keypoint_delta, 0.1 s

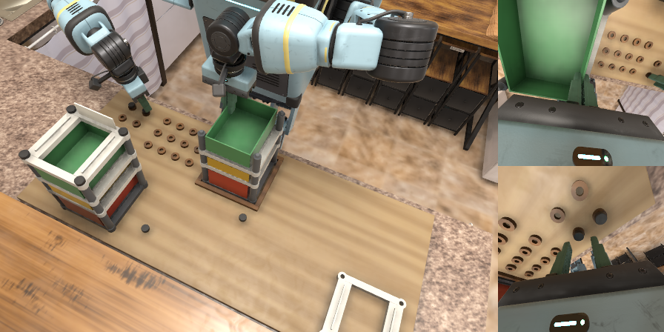R -274 786 741, 17 98 12, -57 0 82, 36. L -17 632 592, 0 100 0, -90 0 43, 2. Base. Camera 845, 4 83 56, 100 -5 0

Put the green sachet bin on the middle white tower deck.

R500500500 L500505500504500498496500502 B500500500
